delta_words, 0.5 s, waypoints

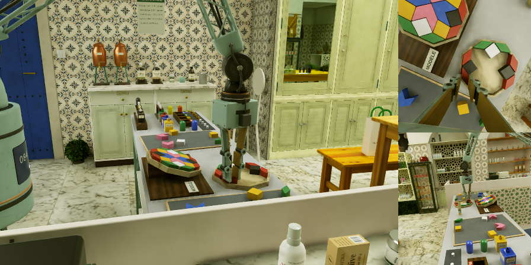R 109 404 953, -1 100 0, 86 1 51, 23. Camera 1204, 0 27 96, 100 -1 0

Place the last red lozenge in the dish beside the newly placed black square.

R left 2 down 8 near 2 tipaway 0 open 10
